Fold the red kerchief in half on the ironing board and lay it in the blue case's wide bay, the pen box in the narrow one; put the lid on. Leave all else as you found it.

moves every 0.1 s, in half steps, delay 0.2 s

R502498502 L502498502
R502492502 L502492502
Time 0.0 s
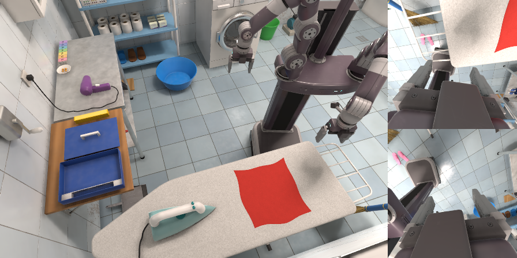C556 R553712485501600500400501504094e607611487 L643725385500600500400500505094e679635434

R502480502e500482500 L502480502e500482500
R502466502e496466501 L502466502e500466498
R502464502e496460499 L502464502e498462498
R502474502e498472500 L500474502e498474498
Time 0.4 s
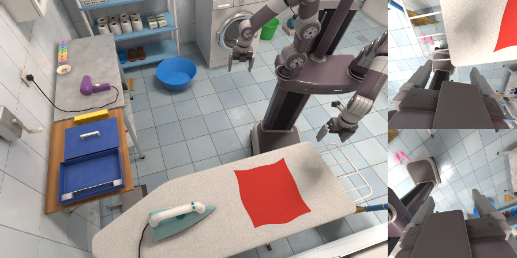C556 R553709485501600500400501504094e607610487 L643722385500600500400500505094e679633435

L500488502
hold
hold
hold
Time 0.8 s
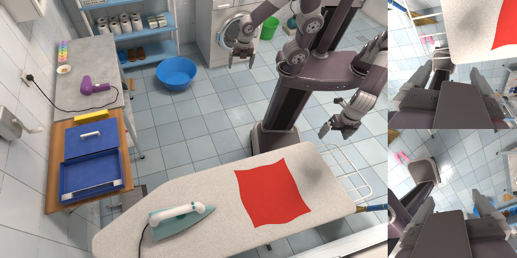C556 R553705485501600500400501504094e607604487 L643718385500600500400500505094e678627434

R515500486500508500500 L510498500500508500500
R532502466500516500500 L520498500500516500500
R549504444498526500500 L533498499500526500500
R564506427498534500500 L540498497500532500500
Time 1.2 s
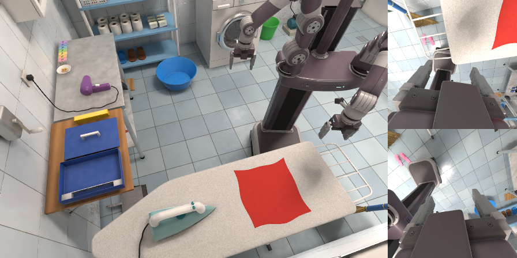C556 R555705483501600500400501508094e608604486 L644718385500600500400500509094e679627434

R572508417498538500500 L544498496500536500500
R573510414498538500500 L544498496500540500500
R573510414498540498500 L545498498500540500500
R575510414498540498500 L545498498500538500500
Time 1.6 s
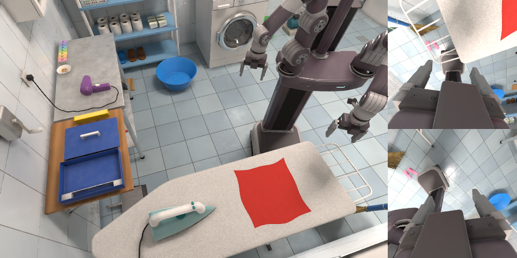C556 R568707467500600501405499533094e615604486 L652718384500600500406500533094e683625434

R575510414496540499500 L544498496500538500500
R575508414495538497497 L544498496500538500497
R575508412495540497500 L545498498500540500500
R575510414497540497500 L545498498500540498500
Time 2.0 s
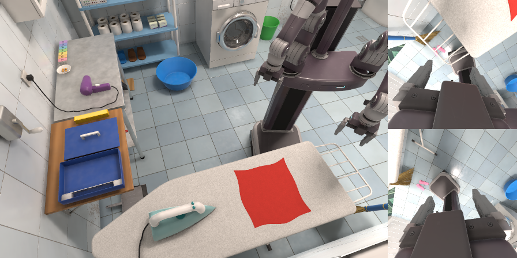C556 R583710449499600501419499559093e617604486 L662718383499600500420499559094e688623434

R575510414498540498500 L544498496500540498500
R575510414498540498500 L544498496500538500500
R575510414495540497500 L545498498500538500500
R576510416495538497500 L545498498500538500500
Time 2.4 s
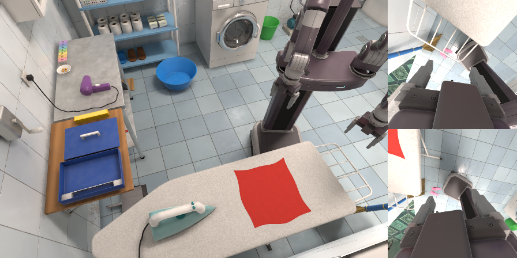C556 R598712430499600501440498580091e614605478 L671718382500600500441500580091e692621434

R576510416497540497500 L545498498500540500500
R573508414498540498500 L545500498500538498500
R573508414498540498500 L543498499500538498500
R574510416497538497497 L542498497500538500497
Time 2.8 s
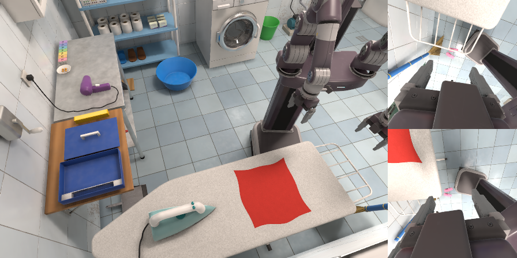C556 R613714412499600501466499594091e616608463 L680718381499600500466499594091e697620434

R574510416497538497500 L542498497500538500500
R568510419498538498500 L541498499500538500500
R559508432498532498500 L535498500500532500500
R544506449498524498500 L527498500500524498500
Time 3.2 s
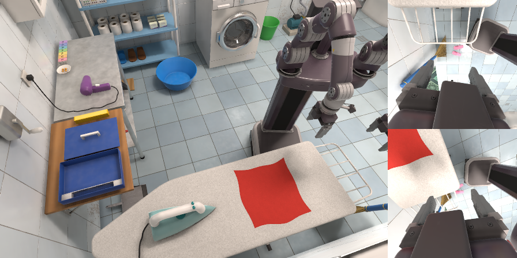C556 R628716394499600501494499600088e621614449 L689718380499600500494500600088e701619434

R523502472498514498500 L515498501500512498500
R508498492
R500498502
hold
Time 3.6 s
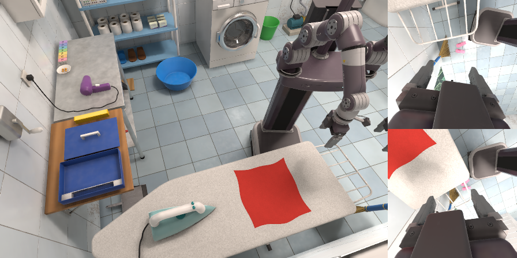C556 R636718385499600501509499600088e626620440 L694718379500600500509500600088e704619434

R498498502500500500500
hold
hold
L499496504
hold
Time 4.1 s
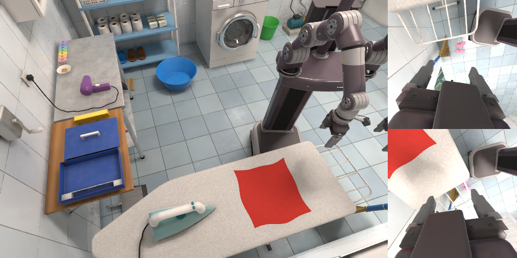C556 R636718385500600500509500600088e626619440 L694718379500600500509500600088e704619434

hold
hold
hold
B501496501
B503489504
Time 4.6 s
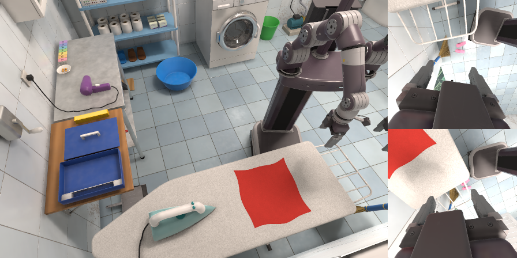C556 R636718385500600500509500600088e626619440 L694717380500600500509500600088e704619434

B505481507
R494500499 B507474509
B509467511
B511460514
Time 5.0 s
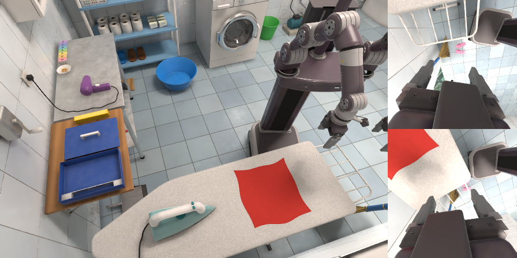C556 R632718383499600500507500600088e622619439 L691718379500600500507500600088e700619434

B513454516
B515449518
B516443520
B517439522
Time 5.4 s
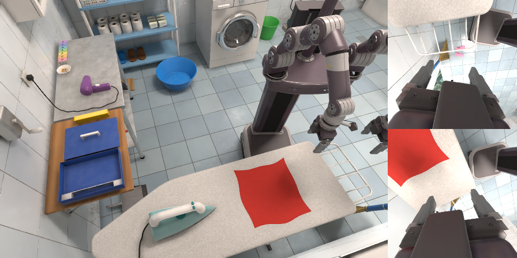C556 R619718377499600500503500600088e608620433 L678717376500600500503500600088e686619431

B518436523
B519433523
B519432523
B520430525
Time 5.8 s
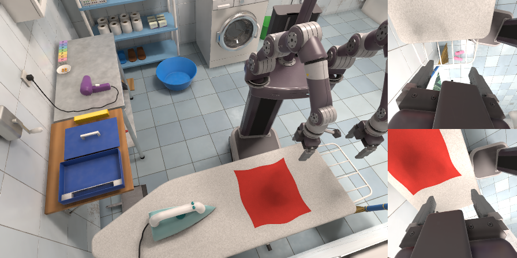C556 R600718368500600500497500600088e587620423 L658717370500600500496500600088e664619426

B520432525
B520432524
B519434523
B518436522
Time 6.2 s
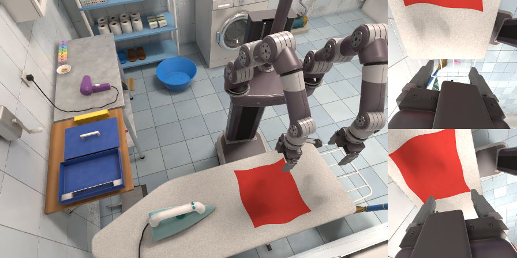C556 R580718356500600500489500599088e563620410 L638717363500600500489500599088e640619419

B517440521
L503498503 B516443520
B515449518
B513454516
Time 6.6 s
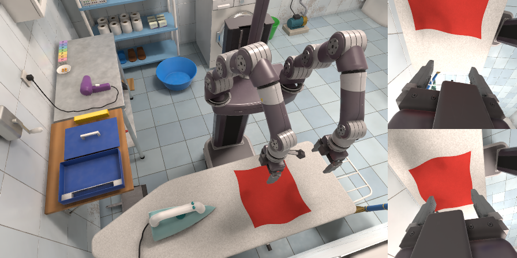C556 R562718344500600500483500598088e541620397 L619717354500600500483500598088e617619411

B511460514
B509467512
B507475509
B505482506
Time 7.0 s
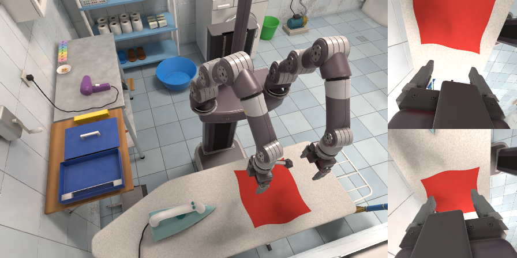C556 R550718335500600500478500598088e526620386 L607717348500600500478500598088e602619403

B503490503
hold
hold
hold
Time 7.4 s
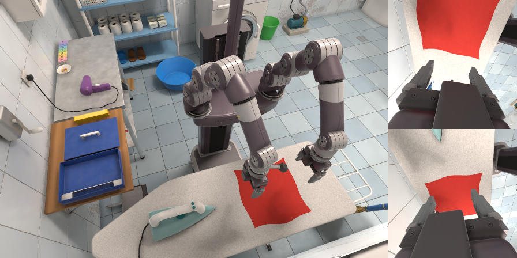C556 R546718331500600500477500597088e520619381 L603717345500600500476500597088e595619400

hold
hold
R500516500 L498516500
R502536502 L498536502
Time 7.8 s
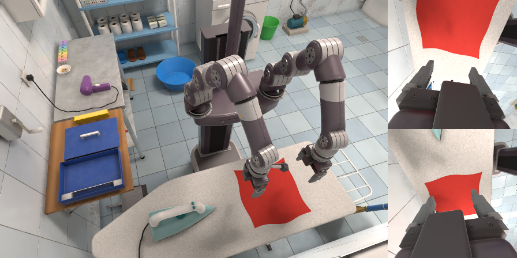C556 R547718332500600500477500597088e520620381 L603717345500600500476500597088e595619400

R507562503 L498560502
R509580504 L498576502
R511590504 L498588502
R511594504 L498590502
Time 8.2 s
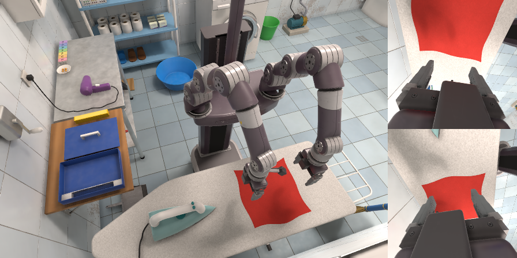C556 R547728332499600500477499597088e522623378 L603727345500600501476499597088e596622396

R507586503 L497584505
R503576503 L497574505
R500556502 L498554502
R499540504 L500538502
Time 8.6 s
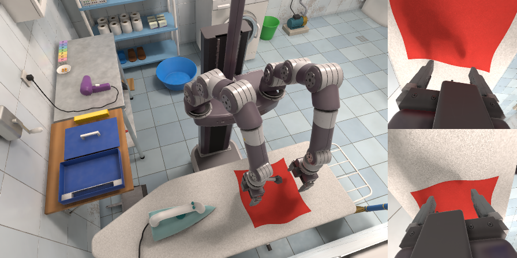C556 R549747332499600501477499597088e527634370 L603746345500600501476499597088e597632387

R498526502 L500526502
R500520502 L498522502
R498512502500500498500 L498510502
L498502502
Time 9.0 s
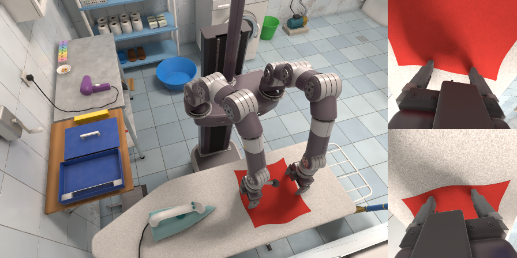C556 R549756332499600500477500597088e530640366 L603755346500600501476499597088e598638383

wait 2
R498504502 L498502502
L498504502
hold
R498506502498500500493 L498504502500500500493
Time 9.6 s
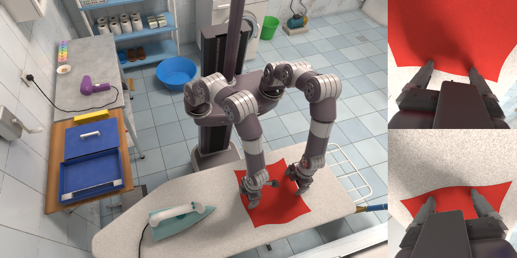C556 R549756332500600500477500597088e530641366 L603755346500600500476500597088e598639382

R498506500
R498504498498500500493 L496504501500500500490
L496504499500500500494
R496504499500500500492 L496504499500500500495
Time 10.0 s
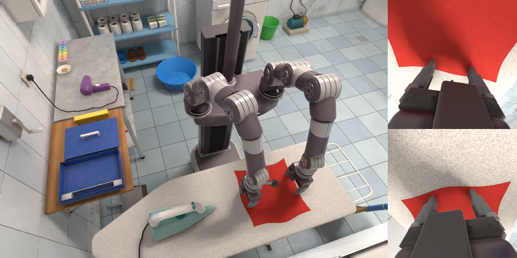C556 R549756332500600500477500597081e530641366 L603755346500600500476500597081e598640382

hold
R494504499498500498493 L494504499500500500490
R491504498
R492506500500500500493 L494504499500502500490
